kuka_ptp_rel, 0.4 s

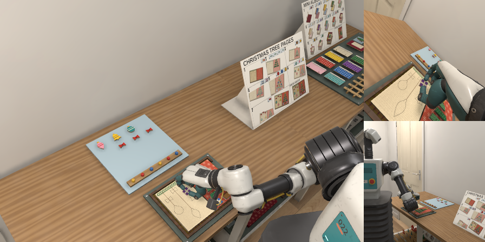R joints -36 25 136 -24 -73 66, 274 -369 72, 15 -13 -98, 71 -67 20, 7, tips 18 31 107, 18 61 108, 7 45 63, -10 42 56, -22 42 51. Torso joints 365. Base. Camera 488 211 1008, -20 -68 -71, -98 19 9

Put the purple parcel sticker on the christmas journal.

PTP_REL {A1 -0.20, A2 -0.15, A3 0.20, A4 -0.22, A5 0.05, A6 -0.02}
GRIP(0.0)
SET_base({forward -5.6, left 2.2, turn_left -1.07})
